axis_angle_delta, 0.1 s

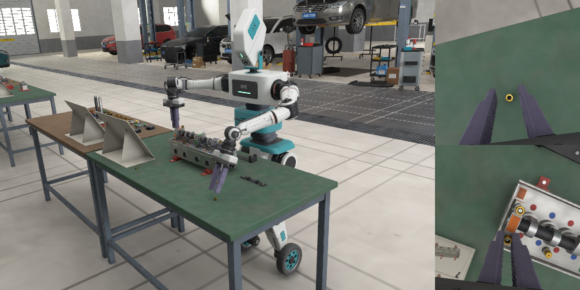R 437 -291 188, -1 0 -100, -24 97 0, 12. L 677 340 56, 42 -5 -91, -12 -99 0, 35. Base. Camera 1668 1564 763, -61 -73 -30, -76 65 -5

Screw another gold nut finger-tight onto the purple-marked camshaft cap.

right position: 0.1 0.0 0.0; rotation: -0.29 -0.85 -0.43 0.1; gripper: 0.0
left position: 0.0 0.0 -0.5; rotation: 0.00 0.00 1.00 1.0
base: 0.0 0.0 0.0
